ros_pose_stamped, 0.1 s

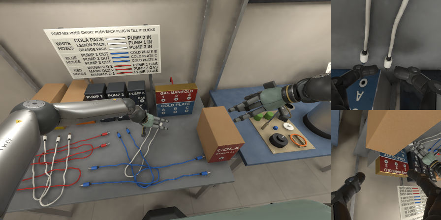R 490 -392 331, 54 38 -75, -58 82 0, 75, tips 0 -47 145, 23 102 129, 0 46 146, -23 102 129. L 647 12 42, 39 -25 -89, 34 93 -11, 24, tips 0 22 129, 23 -103 129, 0 -20 131, -23 -103 129. Base. Camera 132 -12 739, 66 -8 -75, -13 -99 0
right_pose: {position: {x: 0.4904, y: -0.3921, z: 0.3314}, orientation: {x: -0.283, y: 0.892, z: 0.108, w: 0.336}}
right_gripper: {position: 0.0750}
right_thumb: {thumb_x: 0.0000, thumb_y: -0.0469, thumb_z: 0.1450}
right_index: {index_x: 0.0230, index_y: 0.1024, index_z: 0.1289}
right_middle: {middle_x: 0.0000, middle_y: 0.0458, middle_z: 0.1465}
right_ring: {ring_x: -0.0230, ring_y: 0.1024, ring_z: 0.1289}
left_pose: {position: {x: 0.6467, y: 0.0122, z: 0.0420}, orientation: {x: 0.154, y: 0.959, z: -0.095, w: 0.217}}
left_gripper: {position: 0.0239}
left_thumb: {thumb_x: 0.0000, thumb_y: 0.0218, thumb_z: 0.1289}
left_index: {index_x: 0.0230, index_y: -0.1029, index_z: 0.1287}
left_middle: {middle_x: 0.0000, middle_y: -0.0198, middle_z: 0.1306}
left_ring: {ring_x: -0.0230, ring_y: -0.1031, ring_z: 0.1287}
base: {forward: 0.0000, left: 0.0000, turn_left: 0.000}

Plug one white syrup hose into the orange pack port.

right_pose: {position: {x: 0.4910, y: -0.3922, z: 0.3310}, orientation: {x: -0.283, y: 0.892, z: 0.108, w: 0.336}}
right_gripper: {position: 0.0748}
right_thumb: {thumb_x: 0.0000, thumb_y: -0.0470, thumb_z: 0.1449}
right_index: {index_x: 0.0230, index_y: 0.1027, index_z: 0.1287}
right_middle: {middle_x: 0.0000, middle_y: 0.0455, middle_z: 0.1462}
right_ring: {ring_x: -0.0230, ring_y: 0.1027, ring_z: 0.1287}
left_pose: {position: {x: 0.6553, y: 0.0100, z: 0.0198}, orientation: {x: 0.157, y: 0.959, z: -0.098, w: 0.216}}
left_gripper: {position: 0.0137}
left_thumb: {thumb_x: 0.0000, thumb_y: 0.0187, thumb_z: 0.1279}
left_index: {index_x: 0.0230, index_y: -0.1019, index_z: 0.1297}
left_middle: {middle_x: 0.0000, middle_y: -0.0151, middle_z: 0.1291}
left_ring: {ring_x: -0.0230, ring_y: -0.1022, ring_z: 0.1293}
base: {forward: 0.0000, left: 0.0001, turn_left: 0.000}
